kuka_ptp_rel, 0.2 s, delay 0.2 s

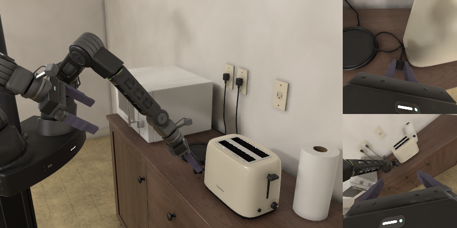R joints 10 -32 2 141 38 46 121, 395 -139 369, 53 60 -60, 51 -79 -33, 110. L joints -47 64 -53 107 72 3 151, 630 206 53, 53 25 -81, 40 -92 -3, 25. Torso joints 595. Camera 885 -913 708, -29 89 -36, 95 30 -1

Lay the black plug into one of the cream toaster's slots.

R: PTP_REL {A1 0.01, A2 0.02, A3 -0.08, A4 -0.02, A5 0.00, A6 0.05, A7 -0.06}
L: PTP_REL {A1 9.68, A2 -11.56, A3 11.05, A4 6.55, A5 -14.42, A6 -7.72, A7 0.75}
L: GRIP(0.0)
